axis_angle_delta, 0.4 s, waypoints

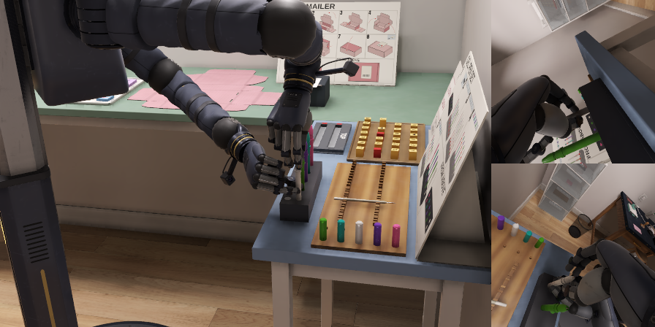R 386 -332 132, 1 0 -100, -76 -65 -1, 20, tips 15 30 124, 24 65 126, 6 64 125, -10 40 66, -21 39 60. L 383 -328 67, 67 -70 -26, 72 69 0, 0, tips 16 -38 124, 16 -57 125, 6 -45 63, -10 -42 56, -22 -41 51. Base. Camera -205 -1308 615, 40 83 -39, 89 -45 -5

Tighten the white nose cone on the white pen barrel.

right position: 0.1 0.1 0.0; rotation: -0.04 0.97 -0.25 0.7; gripper: 1.2; thumb: 0.0 0.5 0.0; index: 0.0 -0.6 -0.1; middle: 0.0 -0.4 0.0; ring: 0.0 0.0 0.0; little: 0.0 0.0 0.0
left position: 0.0 0.0 0.0; thumb: 0.5 -2.0 -0.8; index: 0.3 1.9 -0.9; middle: 0.0 0.0 0.0; ring: 0.0 0.0 0.0; little: 0.0 0.0 0.0
base: 0.0 0.0 0.0
